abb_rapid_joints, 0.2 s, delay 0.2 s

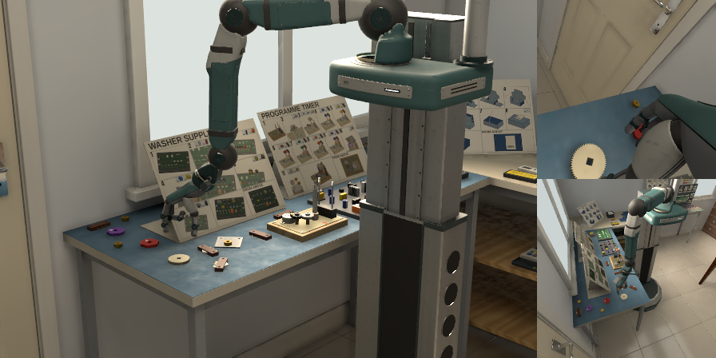R joints 58 84 93 -35 9, 347 -421 863, 9 4 -100, 41 -91 0, 45, tips 15 6 125, 15 87 126, 6 44 74. Torso joints 942. Base. Camera 1553 1124 1625, -67 -68 -31, -71 71 -1
MoveAbsJ [58.0,84.4,93.5,-35.2,9.5], vmax, fine, tool0;
g_MoveTo 44.5;
Set_thumb [15.5,6.1,124.9];
Set_index [15.3,87.4,125.8];
Set_middle [6.3,43.8,74.4];
Set_torso [942.4];
Set_base [0.0,0.0,0.0];

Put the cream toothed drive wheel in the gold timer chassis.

MoveAbsJ [56.3,93.9,83.1,-34.9,7.8], vmax, fine, tool0;
g_MoveTo 42.6;
Set_thumb [15.5,7.5,124.9];
Set_index [15.3,85.5,125.8];
Set_middle [6.3,43.8,74.5];
